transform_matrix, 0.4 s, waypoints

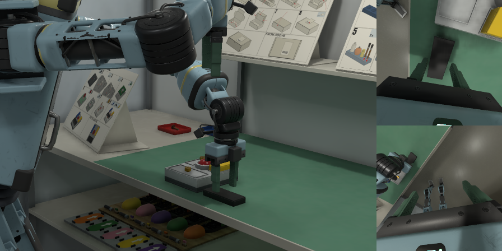R 445 -167 1172, 0 0 -100, 0 -100 0, 110. L 529 36 822, 1 1 -100, 82 58 1, 55. Base. Camera 210 -1504 1362, 13 96 -23, 99 -13 2
right matrix: 1.000 0.000 0.002 0.445 0.000 -1.000 0.001 -0.167 0.002 -0.001 -1.000 1.172; gripper: 0.110
left matrix: -0.576 0.818 0.007 0.529 0.818 0.576 0.009 0.036 0.003 0.011 -1.000 0.822; gripper: 0.055
base: 0.000 0.000 0.000

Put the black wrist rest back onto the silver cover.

right matrix: 1.000 0.000 0.002 0.445 0.000 -1.000 0.001 -0.168 0.002 -0.001 -1.000 1.172
left matrix: -0.575 0.818 0.009 0.528 0.818 0.575 0.008 0.036 0.001 0.012 -1.000 0.805
